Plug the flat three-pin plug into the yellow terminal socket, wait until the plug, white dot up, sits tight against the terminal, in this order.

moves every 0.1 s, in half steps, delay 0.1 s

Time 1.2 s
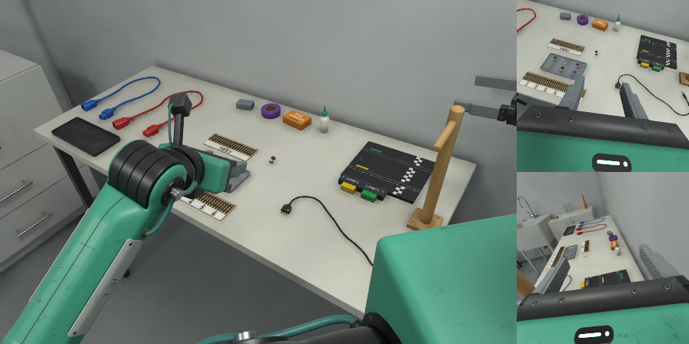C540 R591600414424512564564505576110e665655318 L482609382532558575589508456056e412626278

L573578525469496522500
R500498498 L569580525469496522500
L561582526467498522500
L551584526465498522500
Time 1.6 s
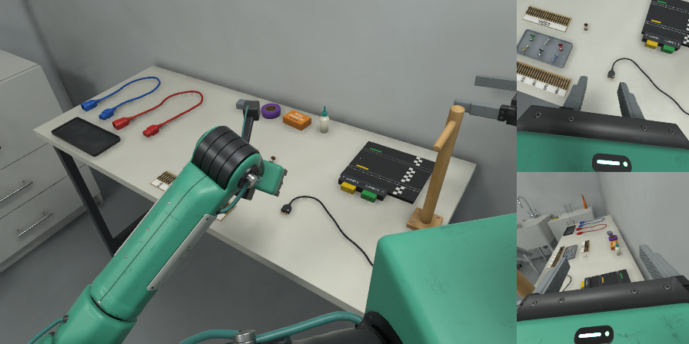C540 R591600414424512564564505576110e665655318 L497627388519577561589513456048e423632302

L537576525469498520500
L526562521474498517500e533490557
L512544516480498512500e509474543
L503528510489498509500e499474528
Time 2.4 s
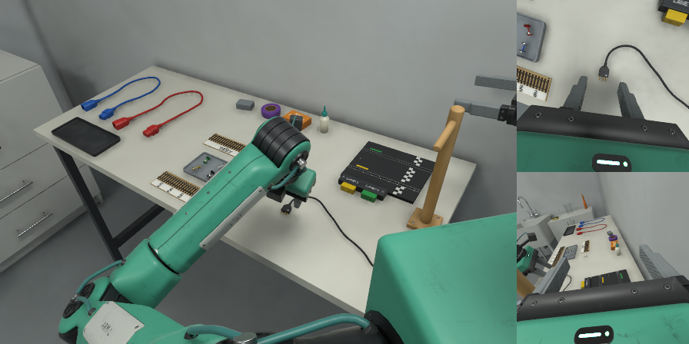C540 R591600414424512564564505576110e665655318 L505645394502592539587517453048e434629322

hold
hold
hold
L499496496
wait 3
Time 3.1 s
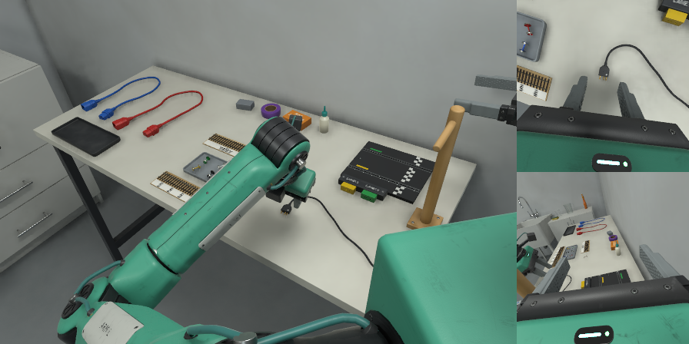C540 R591600414424512563564505576110e665655318 L505645394503592539587517453048e434629321

L505506509494500499497
L508514519484500500494e516486532
L509520525465498504500e523462559
L507524523451498504500e525438576
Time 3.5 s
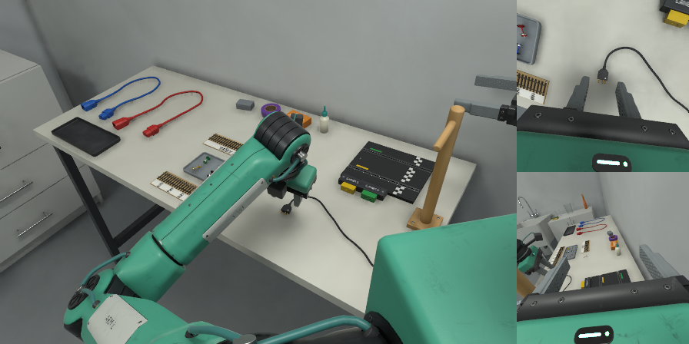C540 R591600414424512564564505576110e665655318 L506647397502595531587514452042e436628324

L508526519451500504500e524434569
R500498496 L504528513459500503500e520444553
L501524506478500501500e510464530
L500518500492500499497e503484510
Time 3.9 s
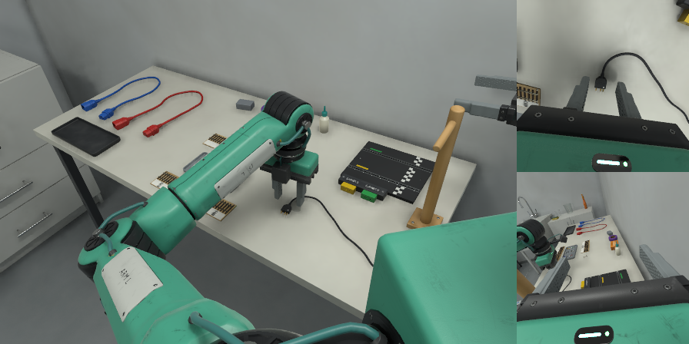C540 R591600414424512563564505576110e665655318 L507654401498600498587501450042e441616338

L498510498498500500497e498494502
R498498498
hold
hold
hold
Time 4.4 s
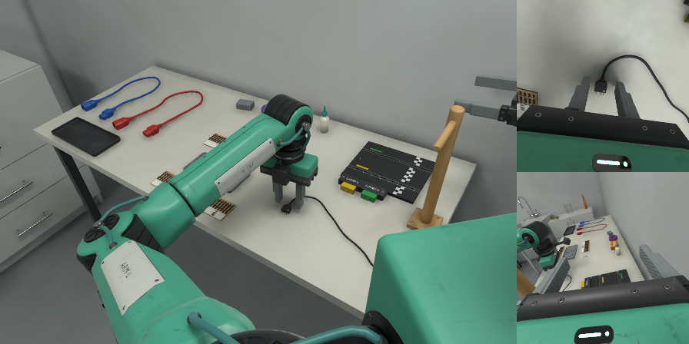C540 R591600414424512564564505576110e665655318 L507656401498600496587500450039e441613339

hold
L500500500502498500500
L498502502
L498504500500498500500
L496506498
L499506494
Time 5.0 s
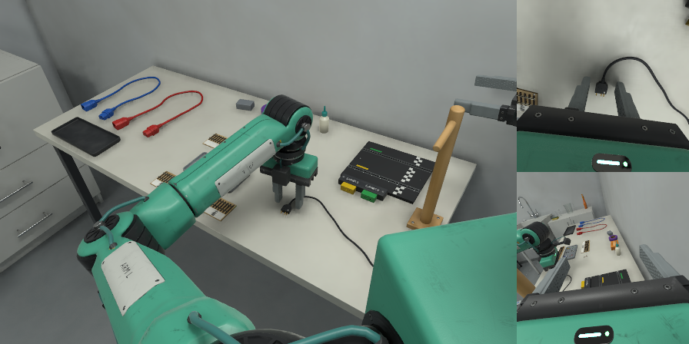C540 R591600414424512563564505576110e665655318 L507657402498600497587500451039e441613339

L497506494
L499504494
L499504494
L499506492
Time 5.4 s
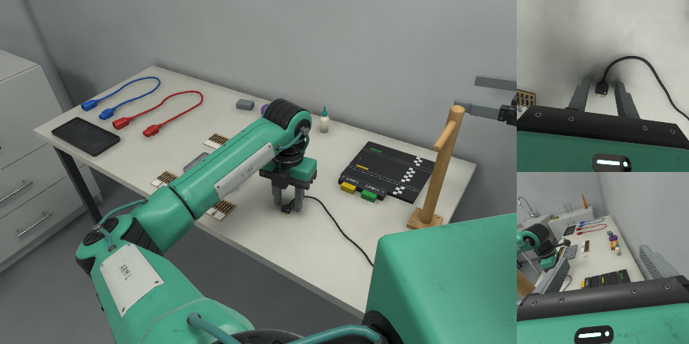C540 R591600414424512563564505576110e665655318 L506658401498600497587500451039e440614338

L497506494
L497506494
L497506494
L500498498
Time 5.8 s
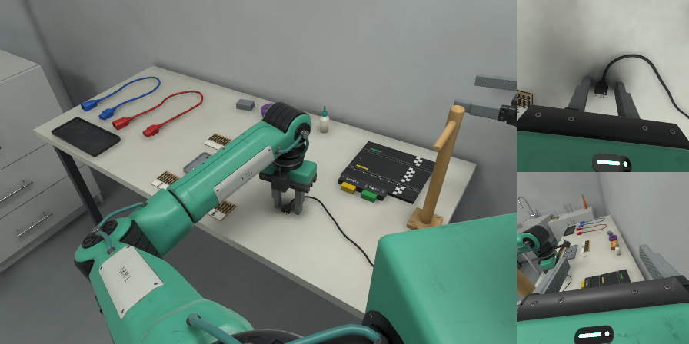C540 R591600414424512563564505576110e665655318 L506659400498600497587500451039e440615338

hold
hold
L498498498
hold
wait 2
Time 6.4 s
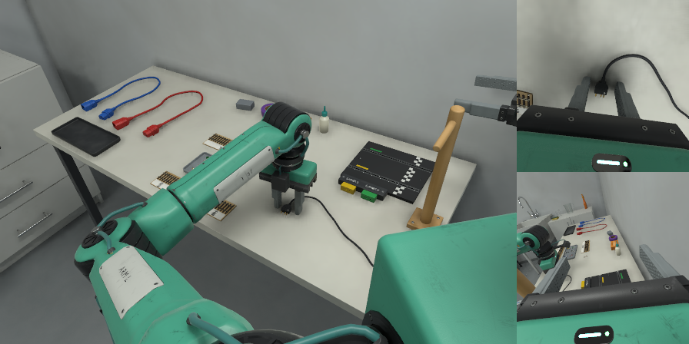C540 R591600414424512563564505576110e665655318 L506659400498600497587500452039e440615338

L500496498500500500461
hold
hold
hold
hold
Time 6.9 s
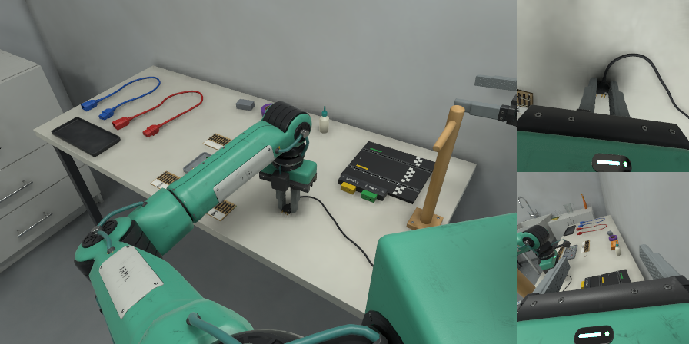C540 R591600414424512563564505576110e665655318 L506659400498600497587500451019e440615338

hold
L500490498500506500500
L502480498500518500500
L508472499500540500500
L514470498500560500500
L521474497500572498500
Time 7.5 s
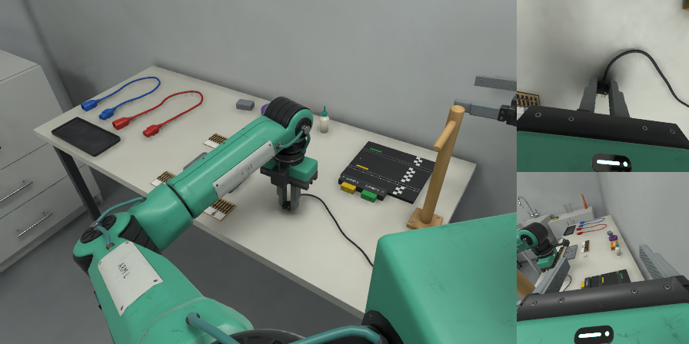C540 R591600414424512563564505576110e665655318 L507656400497600497579500439019e440612339

L525482497500578498500
L527488497500580500500
L527492497500580500500
L527496497500580500500
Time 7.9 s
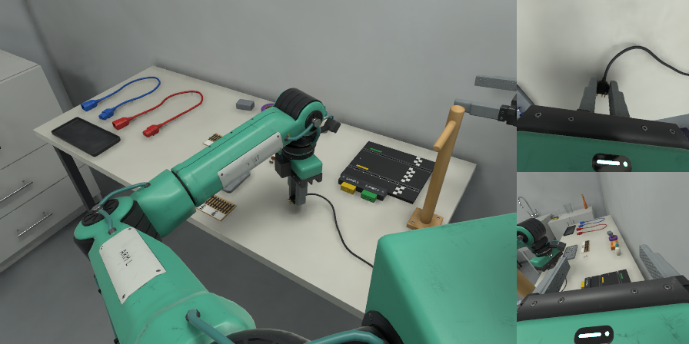C540 R591600414424512563564505576110e665655318 L512652399497600499534500406019e441607342

L527498497500580500500
L526498499500580500500
L528500499500580500500
L526504499500580500500
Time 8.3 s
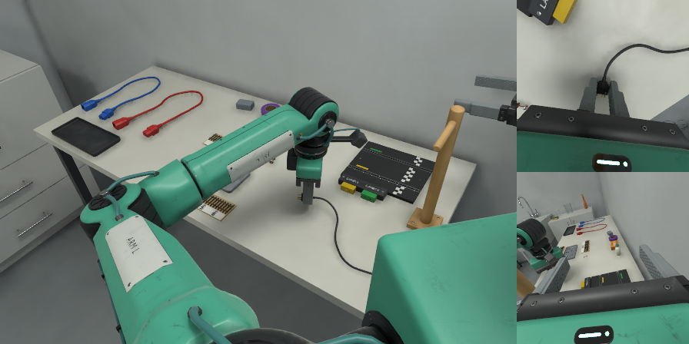C540 R591600414424512563564505576110e665655318 L518652399497600501475500403019e443604345

L524504499500582500500
L524506499500582500500
L524504501500580500500
L524506501500580500500e515498510
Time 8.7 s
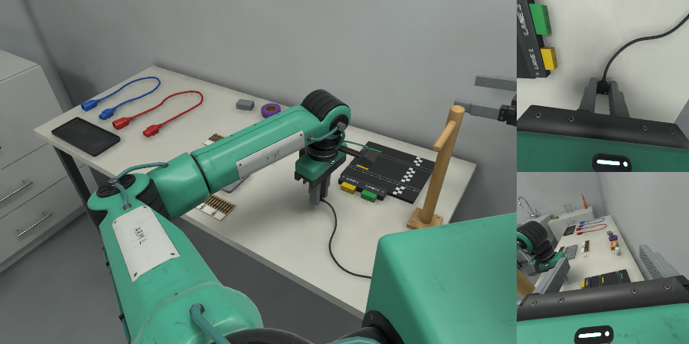C540 R591600414424512563564505576110e665655318 L523653399498600503425500434019e446601348

L524506501500580500500
L522508503500582500500
L522506505500582500500
L522506505500582500500
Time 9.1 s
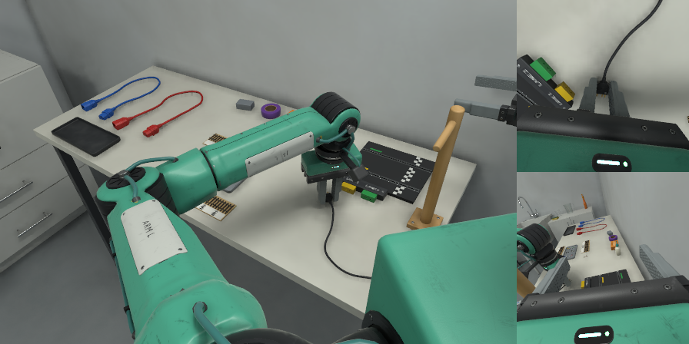C540 R591600414424512563564505576110e665655318 L528655400499600504401500488019e449600350

L520506504500580500500
L517506506500574500500
L515508508500562500500
L513504512500538500500
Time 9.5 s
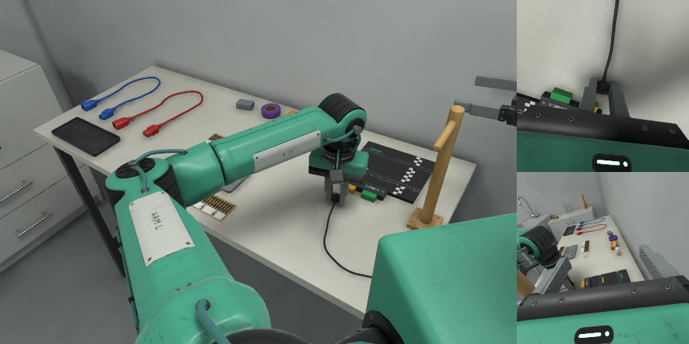C540 R591600414424512563564505576110e665655318 L533657402502600503411500545019e452598352

L512502514500514500500
hold
hold
L498498498
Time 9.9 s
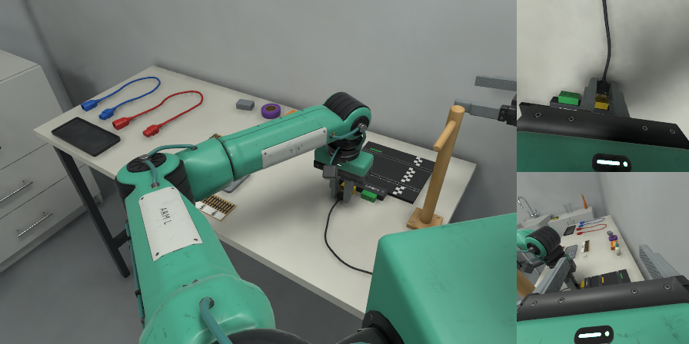C540 R591600414424512563564505576110e665655318 L536658404502600502420500560019e455597354

L498498498500502500500
hold
hold
hold
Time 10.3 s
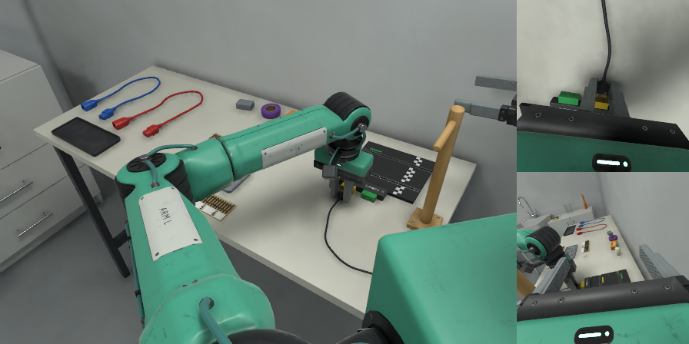C540 R591600414424512563564505576110e665655318 L536658404502600502420500560019e455597354

L500500500
L502502502500502500500
L504502502
L503500504
L505498505
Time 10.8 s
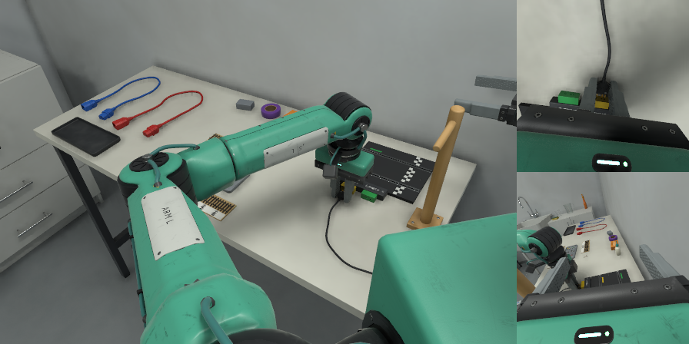C540 R591600414424512563564505576110e665655318 L536658405502600502421500561019e456597354

L505498505
L503498504
L503496504502500498500
L505498507
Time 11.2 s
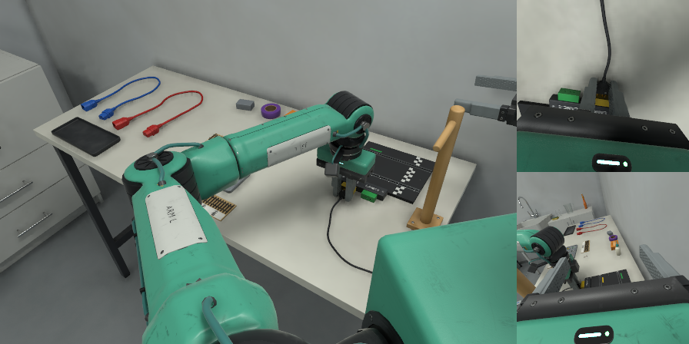C540 R591600414424512563564505576110e665655318 L537658406502600502421500561019e457597355

L505496507
L505496509
L507496509
L507496509
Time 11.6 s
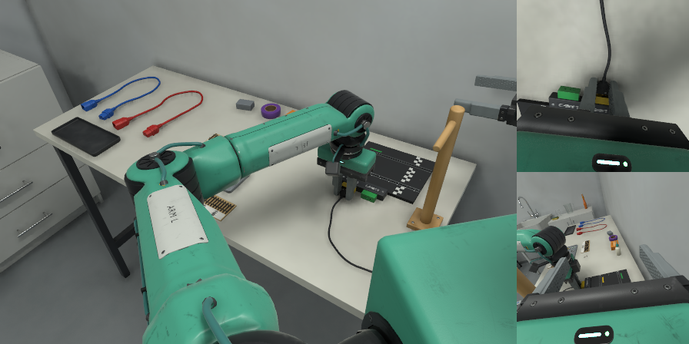C540 R591600414424512563564505576110e665655318 L538658407502600502421501561019e458597355

L507496507
L509496509
L509496511
L500498500502500500500
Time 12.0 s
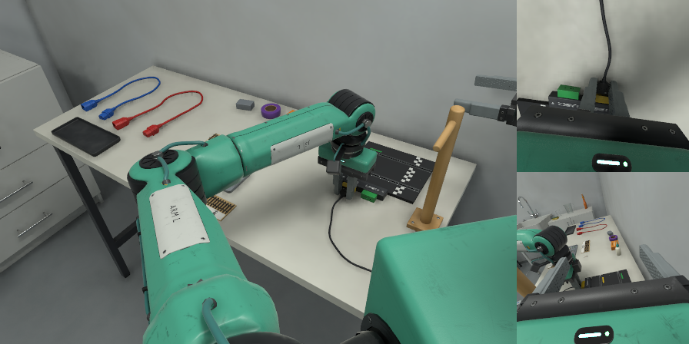C540 R591600414424512563564505576110e665655318 L538658407501600501421500561019e459597356

L500498500502500498500
hold
L502498500
hold
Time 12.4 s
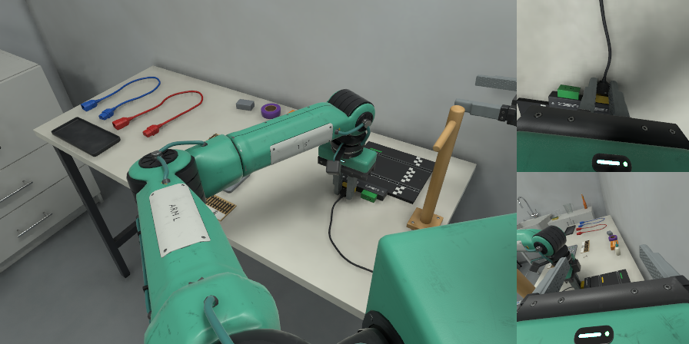C540 R591600414424512564564505576110e665655318 L538658407502600501421500561019e459597356

R500498498
hold
L500496498502500498500
L500496498502500498519
R498498498
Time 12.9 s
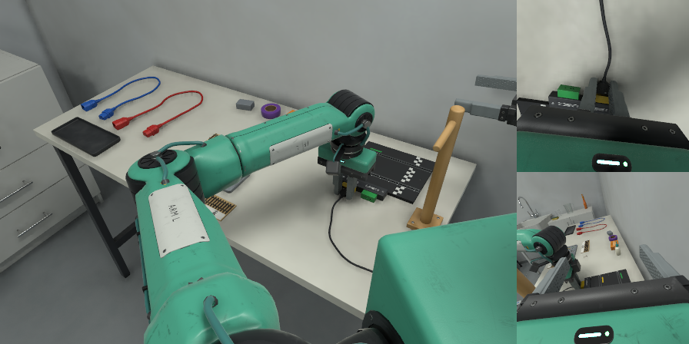C540 R591600414424512563564505576110e665655318 L538658407502600502421501561019e458597356

hold
hold
L499496496
L497484496
L495466493504500500500
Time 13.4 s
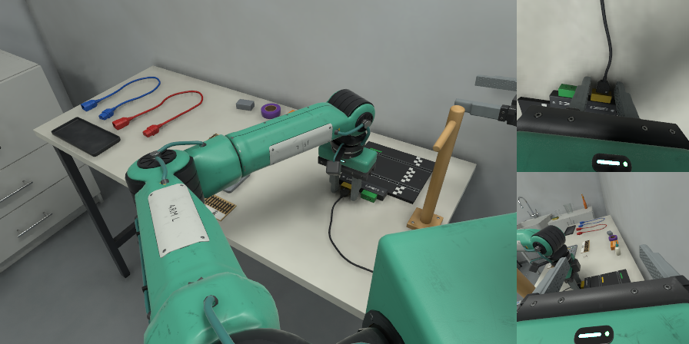C540 R591600414424512563564505576110e665655318 L538658407502600502421500561038e458597356

L490448487512500498503
L486436482523500495515
L483436478531500492500
L481442473535500492512
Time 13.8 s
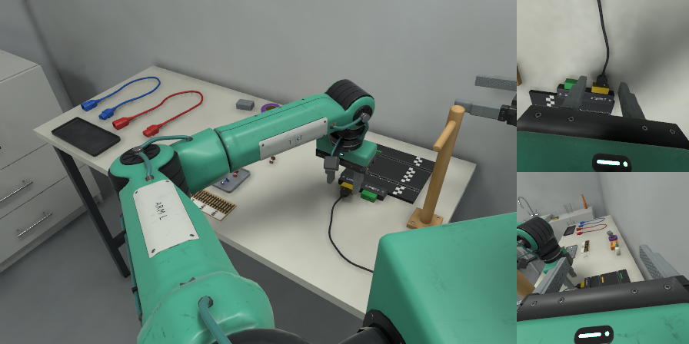C540 R591600414424512563564505576110e665655318 L536648405504599511421496561053e452593354

L477444471535498492500
L478446469529498494500
L481460473517500496500
L486474482
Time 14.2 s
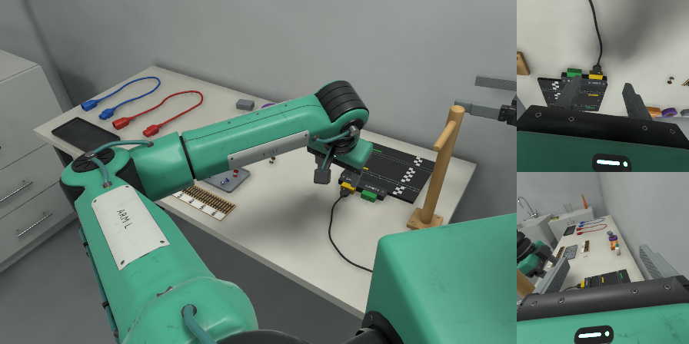C540 R591600414424512563564505576110e665655318 L532636399510593535420487558065e440589347

L493488491502500500500
hold
hold
hold
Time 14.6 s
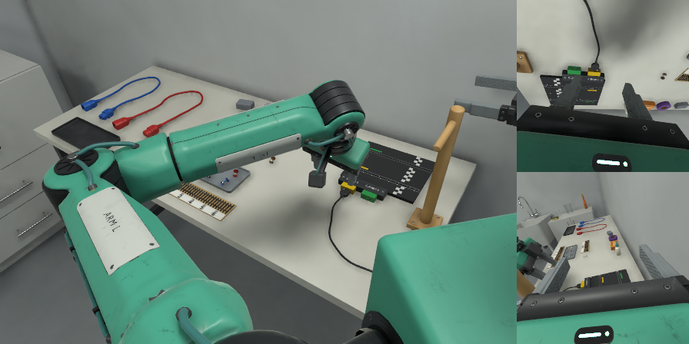C540 R591600414424512563564505576110e665655318 L530633397510592538420485558065e437587346

hold
hold
hold
hold
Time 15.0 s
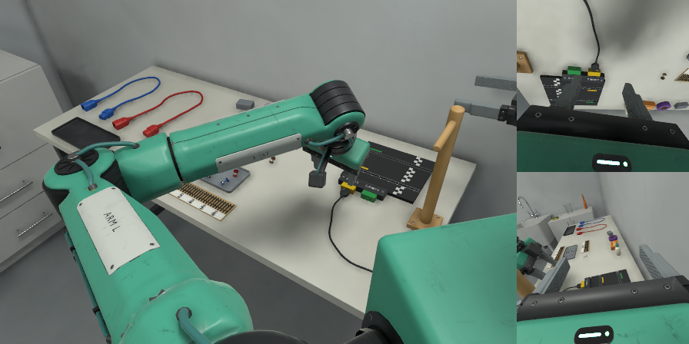C540 R591600414424512563564505576110e665655318 L530633397510592538420485558065e437587346

hold
hold
hold
hold
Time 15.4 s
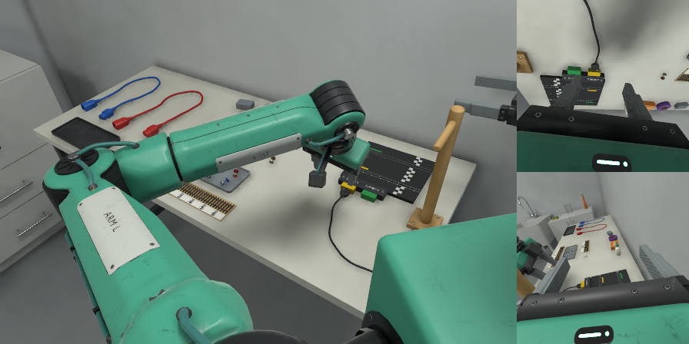C540 R591600414424512563564505576110e665655318 L530633397510592538420485558065e437587346

hold
hold
hold
hold
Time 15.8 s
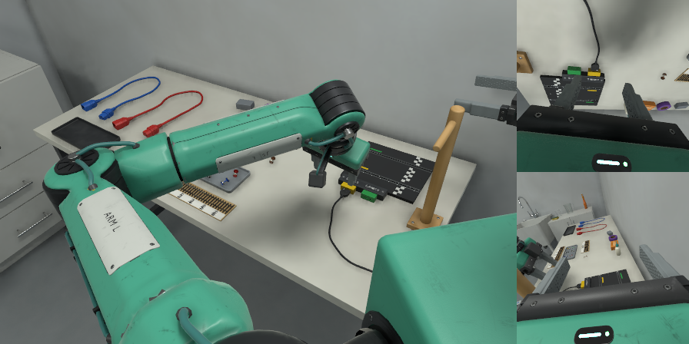C540 R591600414424512563564505576110e665655318 L530633397510592538420485558065e437587346

done
